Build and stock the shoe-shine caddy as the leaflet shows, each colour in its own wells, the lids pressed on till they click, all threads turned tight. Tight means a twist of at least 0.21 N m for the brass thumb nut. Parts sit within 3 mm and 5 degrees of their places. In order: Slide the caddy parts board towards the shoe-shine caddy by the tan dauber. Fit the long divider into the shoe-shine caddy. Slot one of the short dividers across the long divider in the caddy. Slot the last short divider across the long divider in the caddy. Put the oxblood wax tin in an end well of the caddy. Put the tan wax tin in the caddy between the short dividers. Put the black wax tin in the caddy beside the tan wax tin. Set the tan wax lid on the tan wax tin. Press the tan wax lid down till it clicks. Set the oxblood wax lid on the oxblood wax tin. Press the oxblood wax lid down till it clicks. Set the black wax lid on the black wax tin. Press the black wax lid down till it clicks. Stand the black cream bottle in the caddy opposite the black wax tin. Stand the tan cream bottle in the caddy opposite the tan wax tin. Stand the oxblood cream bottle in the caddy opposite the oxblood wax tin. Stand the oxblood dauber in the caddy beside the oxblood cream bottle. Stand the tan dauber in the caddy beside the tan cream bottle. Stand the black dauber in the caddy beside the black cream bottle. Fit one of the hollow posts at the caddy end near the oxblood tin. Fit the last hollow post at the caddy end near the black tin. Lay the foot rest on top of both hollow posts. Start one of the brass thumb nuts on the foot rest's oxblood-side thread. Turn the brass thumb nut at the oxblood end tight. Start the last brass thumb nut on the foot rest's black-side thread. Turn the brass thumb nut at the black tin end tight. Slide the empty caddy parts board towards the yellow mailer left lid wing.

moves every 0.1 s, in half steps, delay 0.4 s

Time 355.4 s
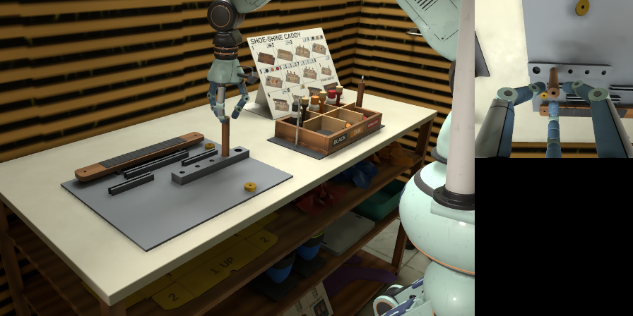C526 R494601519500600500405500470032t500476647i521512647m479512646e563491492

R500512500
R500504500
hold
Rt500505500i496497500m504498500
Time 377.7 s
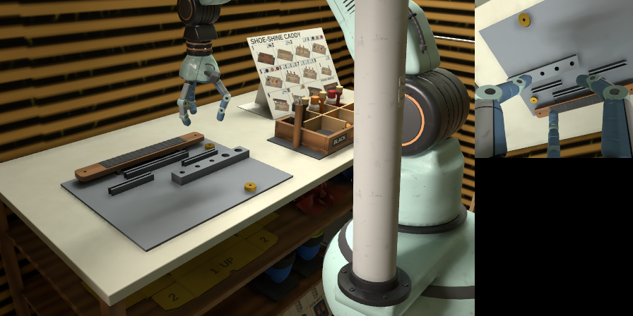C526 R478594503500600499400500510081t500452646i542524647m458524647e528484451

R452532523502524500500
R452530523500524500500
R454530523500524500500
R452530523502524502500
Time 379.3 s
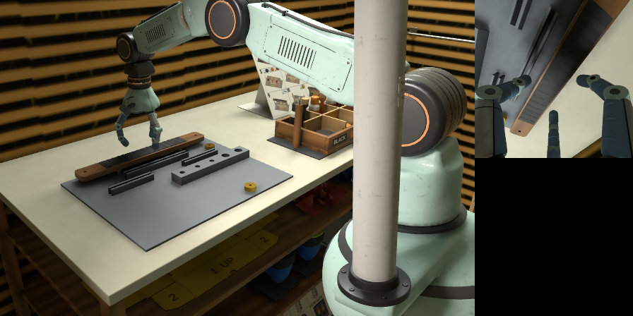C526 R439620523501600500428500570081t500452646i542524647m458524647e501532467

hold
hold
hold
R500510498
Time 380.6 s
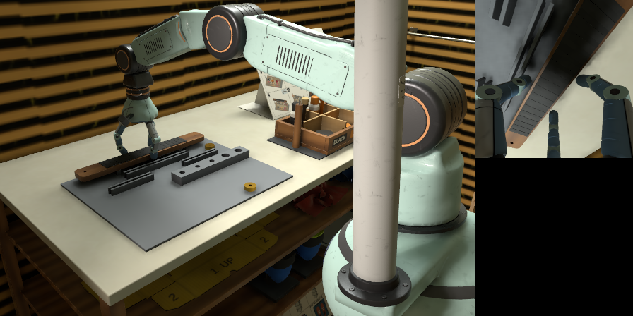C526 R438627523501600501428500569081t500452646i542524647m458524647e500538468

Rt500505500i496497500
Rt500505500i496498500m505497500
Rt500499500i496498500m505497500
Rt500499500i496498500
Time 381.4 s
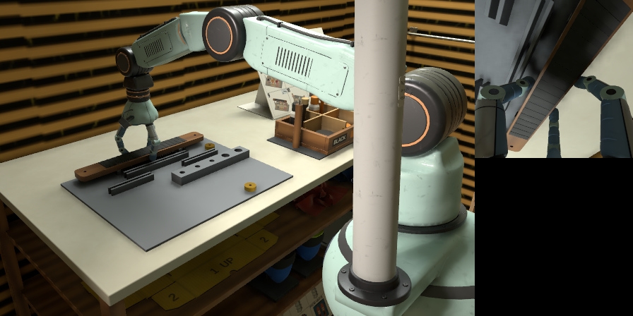C526 R438628523501600501428500569069t500456647i537521647m465520647e500538468

Ri495497500
hold
Ri495497500
Ri495496500
hold
Ri495496499
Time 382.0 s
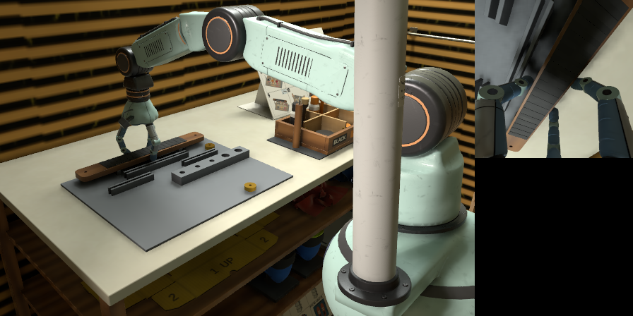C526 R438628523501600501428500569066t500455647i532519647m465520647e500538468

Ri494495499
Rt500501500
Ri495495499
Rt500504499i496496498m505498499
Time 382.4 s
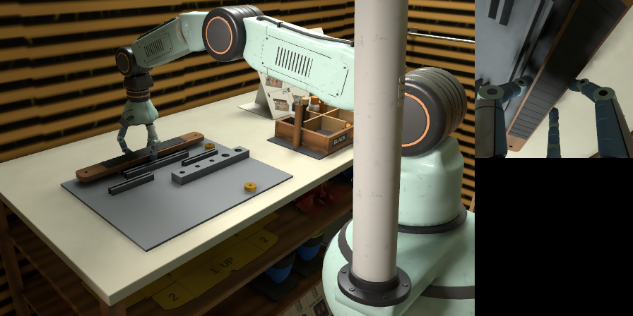C526 R438628523501600501428500569064t500454647i528518647m465520647e500538468

Rt500509498i492493496m510494497
Rt500514498i488491494m515491496
Ri489490495
Rt500515498i490489495
Ri493488496m503494499
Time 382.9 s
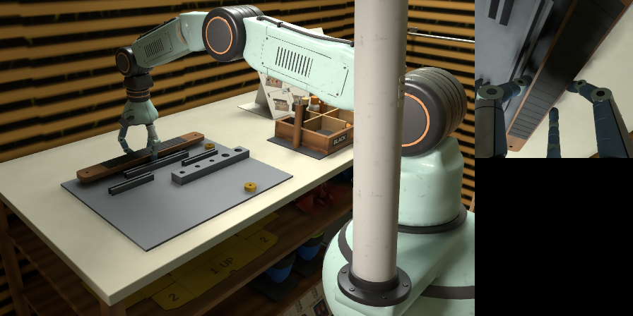C526 R438628523501600501428500569061t500453647i524516647m465520647e500538468

Rt500514498
hold
R500498500i495487497m501493499
R500490500
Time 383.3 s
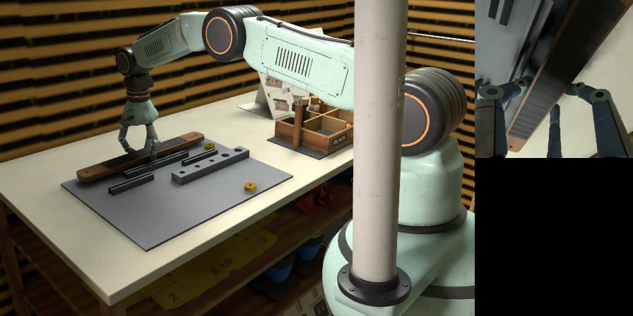C526 R438628523501600501428500569050t500455647i519516645m476516645e500538468

R500480500i496486496
R500478500
R500480500
R500488500i497486496m500494499
hold
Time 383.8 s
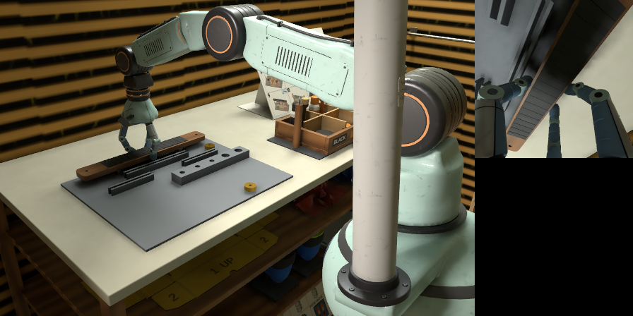C526 R438627523501600501428500569050t500454647i519515646m475515645e500538468

hold
hold
B500498500
Rt500515497i498487497m499493499 B500494500
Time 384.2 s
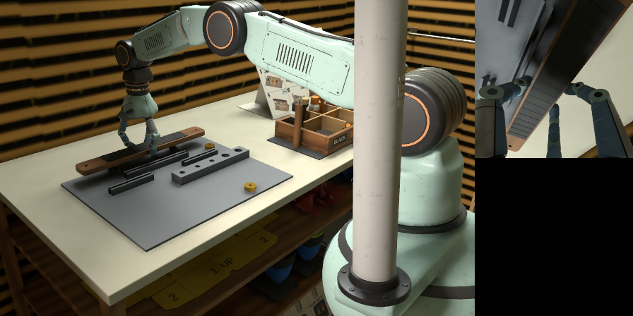C526 R438624523501600501428500569050t500454647i519514646m475515645e500536468

B500489500
B500485500
B501481500
B501477500
B501474500
B500471500
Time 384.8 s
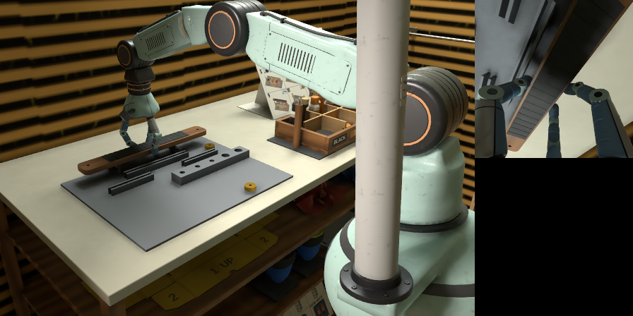C526 R439624525501600501428500569050t500453647i519514646m475514645e502536469

B500469500
B501466500
B501465500
B501463500
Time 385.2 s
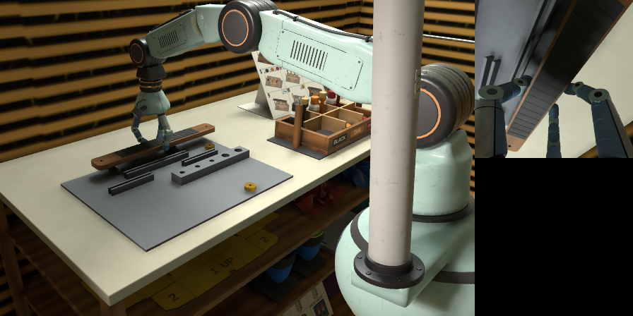C526 R446624532501600501428500569050t500453647i519514646m475514645e509536476

B501463501
B501463501
B501463500
B501464500
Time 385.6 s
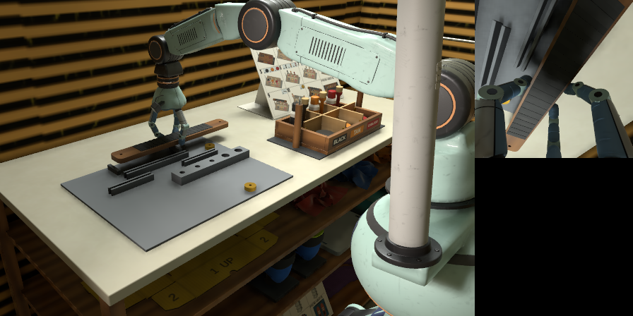C526 R455624541501600501428500569050t500453647i519514646m475514645e519536487

B501465500
B500468500
B500470500
B501472500
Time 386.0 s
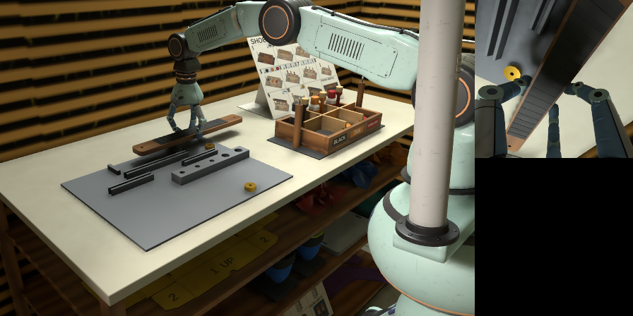C526 R468624554501600501428500569050t500453647i519514646m475514645e530536499

B501475500
B500479500
B500483500
B500487500
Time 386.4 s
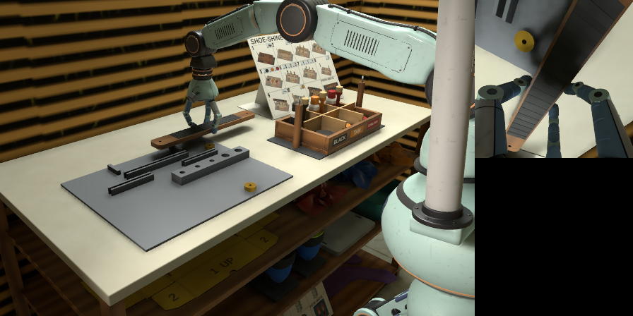C526 R478624564501600501428500569050t500453647i519514646m475514645e540536509

Rm498494499 B500491500
B500495500
hold
hold
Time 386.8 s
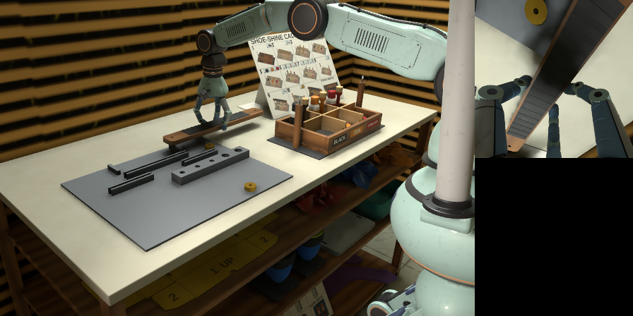C526 R484624571501600501428500569050t500453647i519514646m475514645e547536516

hold
hold
hold
R502482500
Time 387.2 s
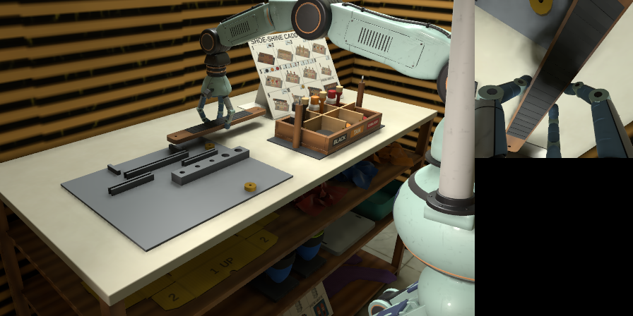C526 R486624573501600501428500569050t500453647i519514646m475514645e549536518

R506464499
R516448501
R528440504
R550434506
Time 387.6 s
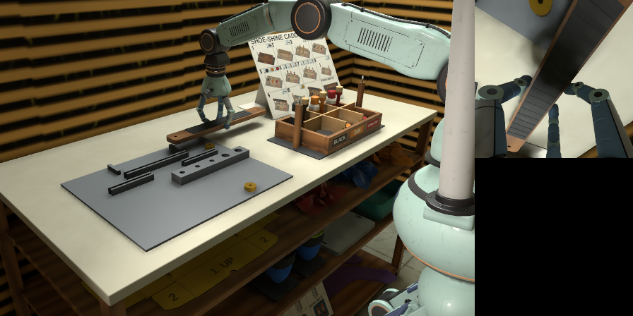C526 R486624573501600501428500569050t500453647i519514646m475514645e549536518

R570436508
R584444509
R594456511
R598468512
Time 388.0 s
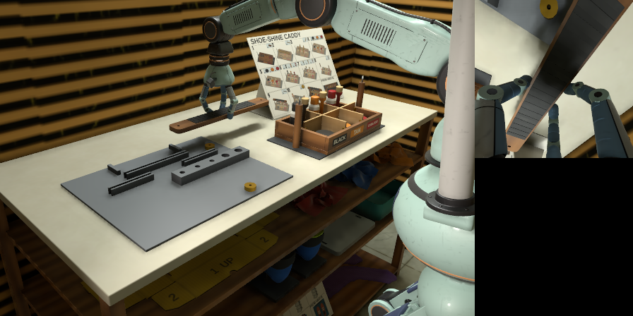C526 R490614574500600501428500569050t500453647i519514646m474514645e552527517

R598474510
R600474510
R600474512
R600476512
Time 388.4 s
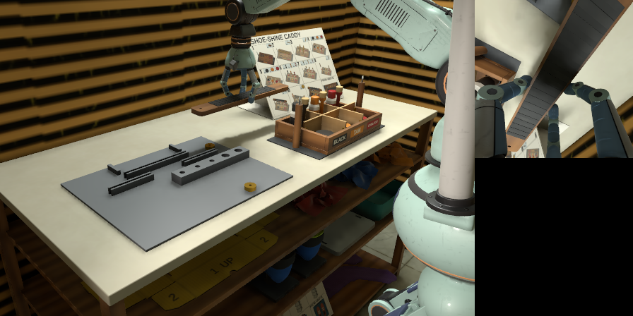C526 R507602576500600501428499569050t500453647i519514646m474514645e563507516

R600478512498498498500
R600476512
R600476512
R598476512
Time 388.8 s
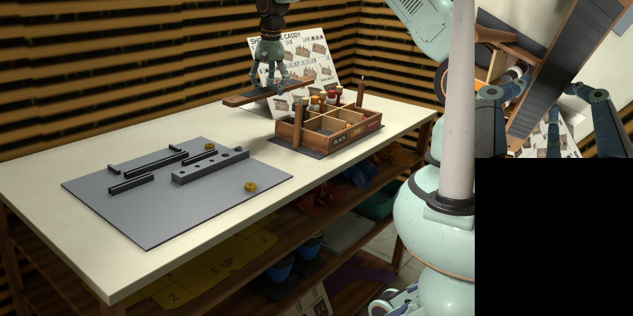C526 R529596578500600501428499569050t500453647i519514646m474514645e575495514

R592478511
R580482510
R567486510
R556494507
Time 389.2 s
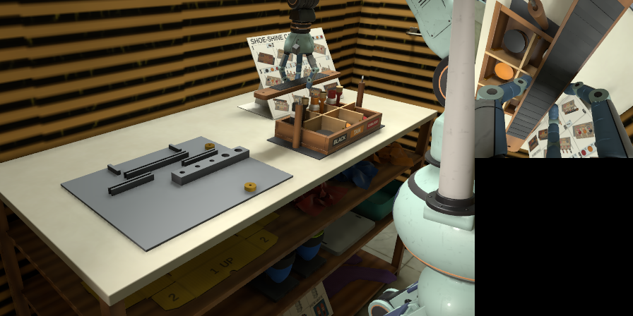C526 R551592581500600500427500568050t500453647i519514646m474514645e586487512

R546500505
R528508504
R514512501
R506508499
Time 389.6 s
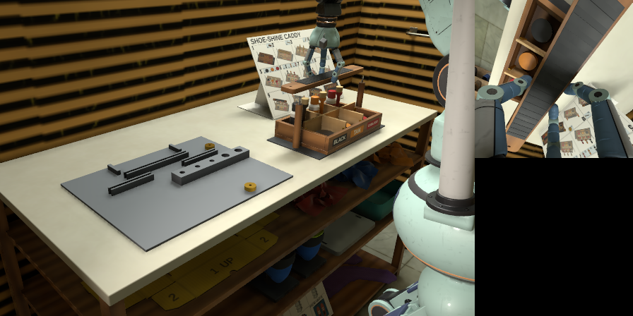C526 R569588583500600500427500568050t500453647i519514646m474514645e594483511

hold
hold
hold
hold
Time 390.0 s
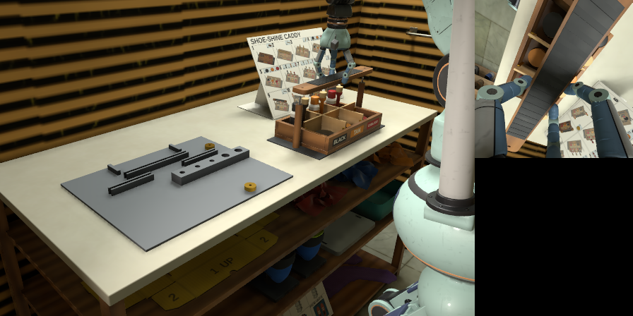C526 R576589584500600500427500568050t500453647i519514646m474514645e596482511

R498498502
R496500501
R496502501
R496502501498502498500
R496502501
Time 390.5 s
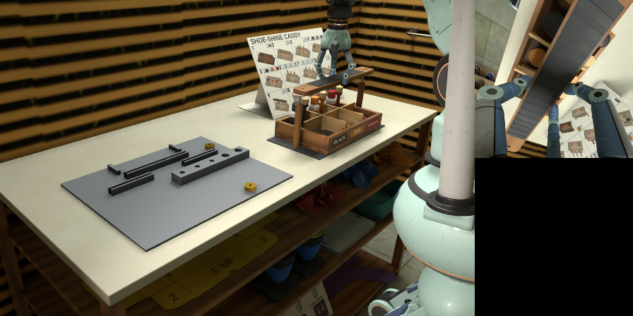C526 R576590584501600500427500569050t500453647i519514646m474514645e596482511

R498506500
R500508500
R500508500
R500506500
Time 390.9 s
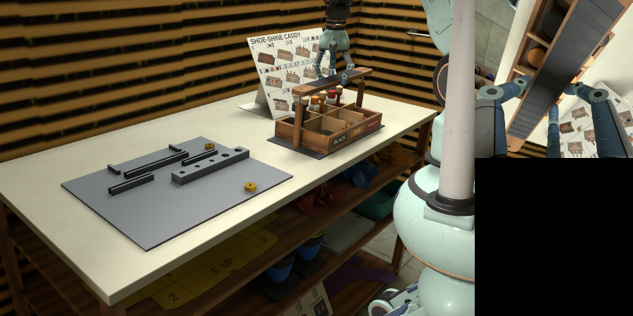C526 R575590584502600500428502569050t500453647i519514646m474514645e595483512

R500506500
R500508500
R500508500
R500508498
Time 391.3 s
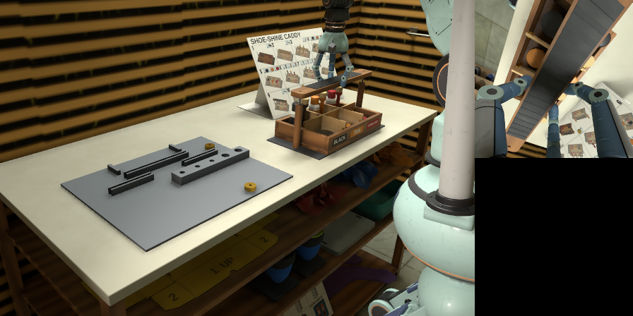C526 R575592584502600499428502569050t500453647i519514646m474514645e595484513

R500510498
R500510500
R500510500
R500510500
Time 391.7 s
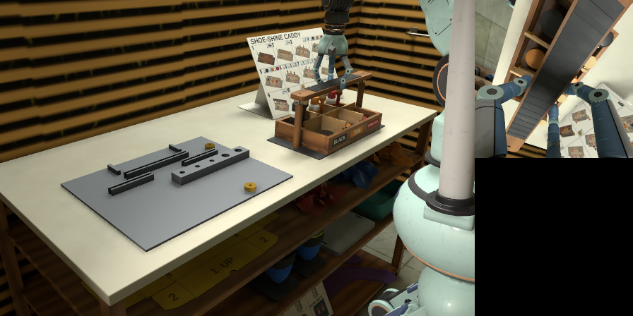C526 R575594584502600499428502569050t500453647i519514646m474514645e595485513

R500510500
R500508500
hold
hold
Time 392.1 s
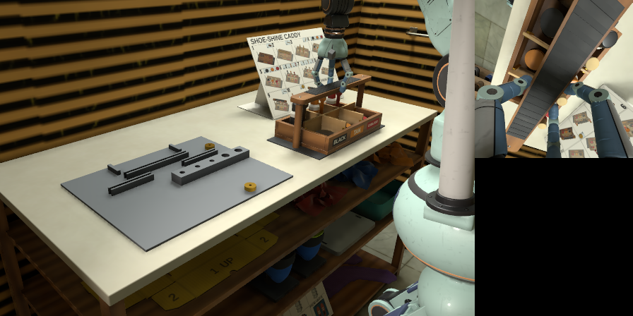C526 R575596584502600499428502569050t500453647i519514646m474514645e594485514

hold
Rt500508499i498495499m499497500
Rt500501500i499500500m501500500
Rt500498500i502501500m498501500
Rt500496500i504501500m496502500
R500500500t500492500i515506500m486507501
Rt500492500i524510500m486508501
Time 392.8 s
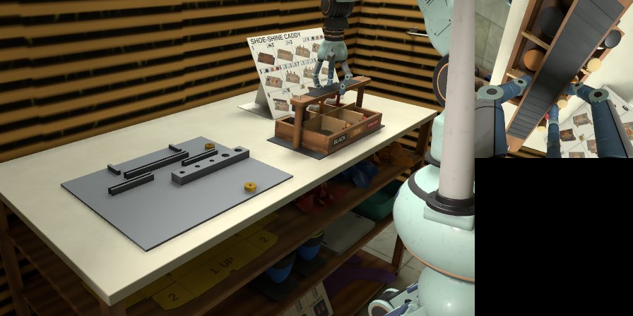C526 R575598584502600499428502569051t500453647i519514646m474514645e594486515

Rt500497499i518508500
Rt500504499i510504500
R500490500t500508500m498501501
R500474500t500507500
R496462497500498502500t500510500i490494500m510494500
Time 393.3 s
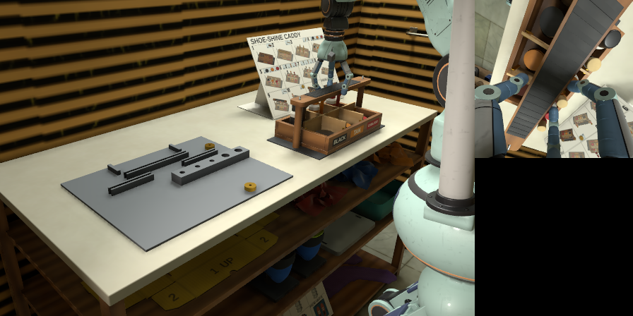C526 R575598584502600500428502569072t500445647i531520646m464520646e594486515

R487456493t500512500
R466462485500494500500t500512500i490494500m511494500
R440478473500486500500t500512500i491495500m509495500
R418490463500482500500t500505500i496498500m504498500
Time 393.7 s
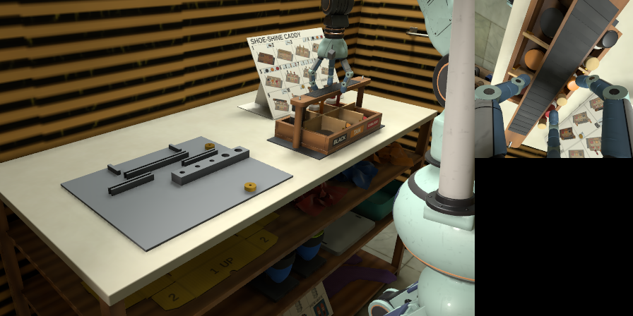C526 R575595584502600499428502569080t500451647i541524646m459523647e594485514

R407500456500480500500t500505500i496498500m504498500
R405506456500480500500i497498499m503498499
R407508456500480502500t500509497i489493496m511494496
R405508456500478502500t500503499i496498499m504498499
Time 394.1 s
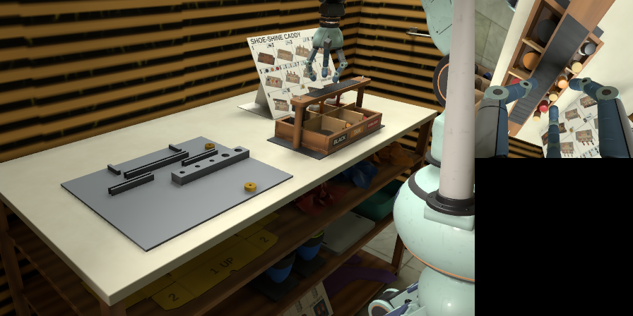C526 R568588581501600500424501565053t500464647i530517646m471517647e593482509

R403508455500478502500t500508498i491494497m510495497
R403508455500478502500t500497502i505503503m495503503
R405508458500480502500i505503502m495503502
R405510456500480502500
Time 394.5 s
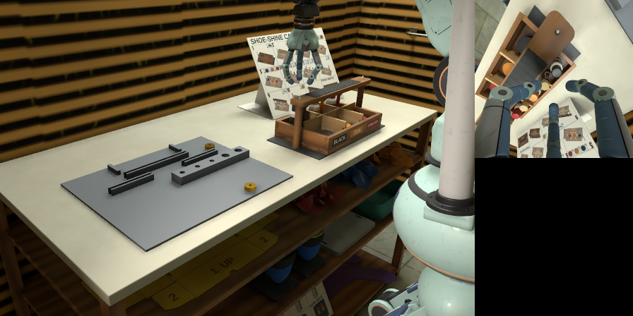C526 R550588573502600500416501554044t500469646i526515646m474514646e585483506

R407514456500480502500
R405520456500478502500m498501500
R408526459500478500500
R410536459500480500500
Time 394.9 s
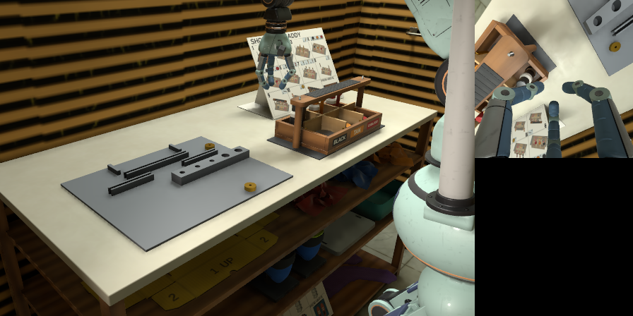C526 R529590563501600500408501540033t500474646i521512645m480512645e576486504

R416546462500480502500
R423556466500480502500
R435564470500480502500
R450570477500482502500
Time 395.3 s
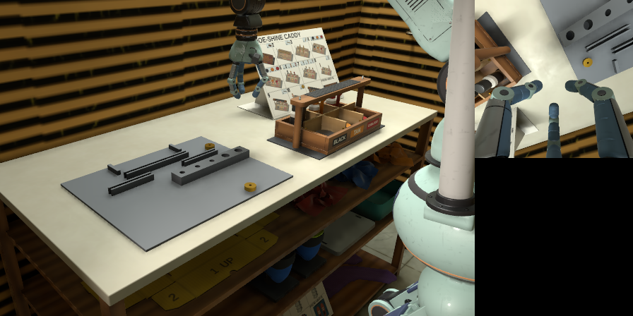C526 R505594552501600500403501522043t500470647i525515646m475515646e565493502

R466570485500484502500
R480562490500486502500
R489554496500490502500
R496540499500494502500
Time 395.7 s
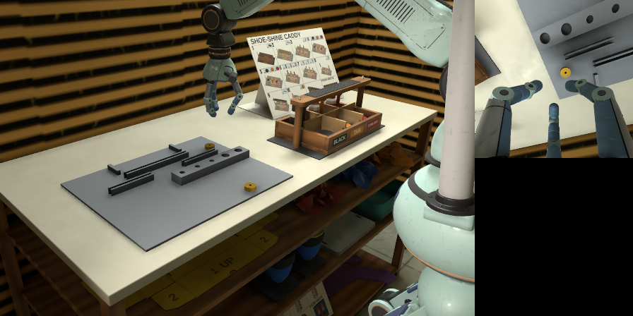C526 R490605545501600500400501509043t500470647i525515646m474515646e553505502

R498528500
R500516498
R500506500
hold
